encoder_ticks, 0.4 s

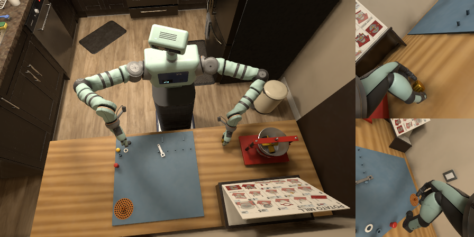R joints 87 87 -49 108 118 -92 45, 508 -294 287, 3 -14 -99, 91 42 -3, 28, tips 13 12 90, 13 67 92, 5 36 62. L joints 57 86 -66 119 67 -48 67, 482 289 18, -2 -9 -100, -98 19 0, 23, tips 13 -15 104, 13 -64 105, 5 -36 62. Torso joints 227. Base. Camera 847 -36 1207, -43 3 -90, 10 99 -1
3035,3043,1486,3275,3396,1000,2557,28,13,12,90,13,67,92,5,36,62,2694,3031,1299,3404,2815,1506,2814,23,13,-15,104,13,-64,105,5,-36,62,227,0,0,2048

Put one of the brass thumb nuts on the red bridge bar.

3035,3043,1486,3275,3396,1000,2557,28,12,11,90,13,67,92,5,37,62,2736,2960,1277,3461,2726,1219,2956,23,13,-14,104,12,-63,105,5,-36,62,227,0,0,2048
